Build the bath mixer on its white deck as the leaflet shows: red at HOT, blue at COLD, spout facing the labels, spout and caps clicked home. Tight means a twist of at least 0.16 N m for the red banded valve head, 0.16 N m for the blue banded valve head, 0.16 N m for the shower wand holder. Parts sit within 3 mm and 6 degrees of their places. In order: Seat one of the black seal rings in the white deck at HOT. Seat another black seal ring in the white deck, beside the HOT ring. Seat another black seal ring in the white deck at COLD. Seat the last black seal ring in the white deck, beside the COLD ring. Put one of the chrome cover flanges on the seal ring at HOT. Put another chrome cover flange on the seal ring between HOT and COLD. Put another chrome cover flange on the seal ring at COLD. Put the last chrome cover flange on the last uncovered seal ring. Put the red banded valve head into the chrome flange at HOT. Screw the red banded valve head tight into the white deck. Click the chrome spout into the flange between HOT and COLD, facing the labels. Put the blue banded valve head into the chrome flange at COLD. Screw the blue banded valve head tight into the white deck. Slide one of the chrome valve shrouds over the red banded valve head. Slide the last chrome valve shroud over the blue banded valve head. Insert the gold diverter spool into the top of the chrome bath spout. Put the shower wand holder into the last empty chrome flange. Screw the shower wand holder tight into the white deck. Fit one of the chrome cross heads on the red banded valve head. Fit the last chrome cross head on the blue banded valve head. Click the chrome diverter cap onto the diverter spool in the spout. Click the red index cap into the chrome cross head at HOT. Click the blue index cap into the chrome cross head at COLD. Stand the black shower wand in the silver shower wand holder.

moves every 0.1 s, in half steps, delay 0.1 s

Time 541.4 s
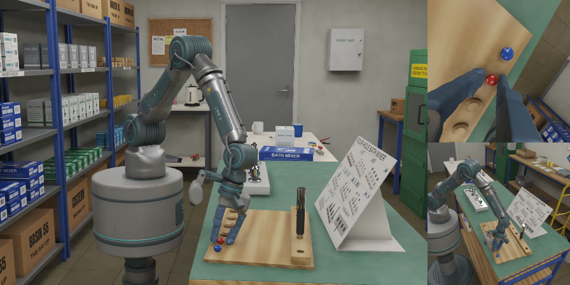C510 R502626566472596498404472494028e482491614

hold
hold
R498498502500500500472
hold
hold
hold
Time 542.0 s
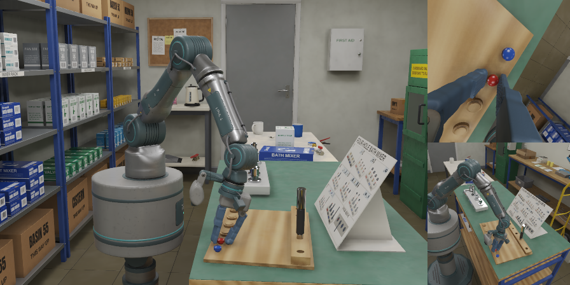C510 R502626566472596498404472494021e482491614

hold
hold
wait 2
R498470502
R500440502
R500406502
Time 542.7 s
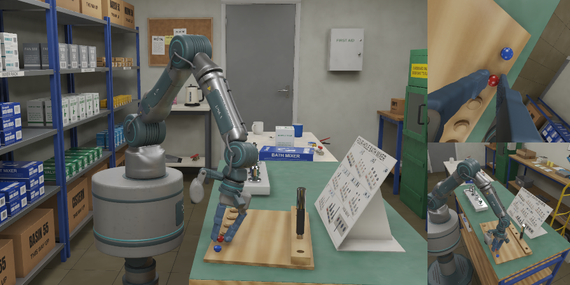C510 R502620565472596498404472494020e480488617

R498390502
R498380502
R500380506
R504386524
R509396547
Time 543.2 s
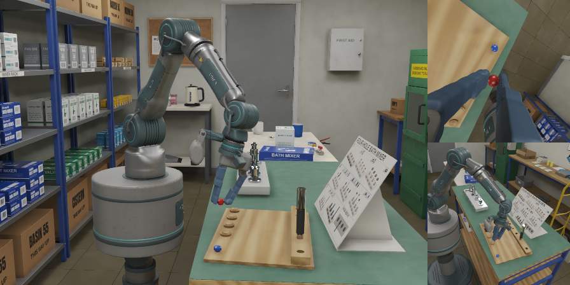C510 R502591567473596498404473494020e471475629

R513420575
R519446600
R522474612
R524490618
R524498618
